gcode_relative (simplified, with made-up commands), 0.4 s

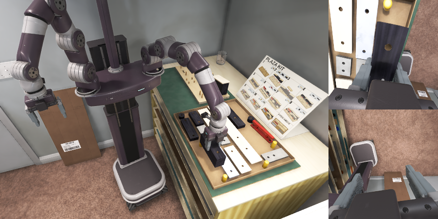R 251 -371 350, 0 0 -100, 0 -100 0, 94. L 571 254 142, 0 0 -100, -17 -99 0, 47. Base. Camera 1006 -223 919, -67 34 -66, 47 88 -2

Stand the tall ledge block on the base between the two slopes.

T1 G91 G1 X-0.9 Y0.1 Z0.2
T2 G91 G1 X-55.5 Y42.0 Z8.2 A0.0 B0.0 C0.0 S36.9
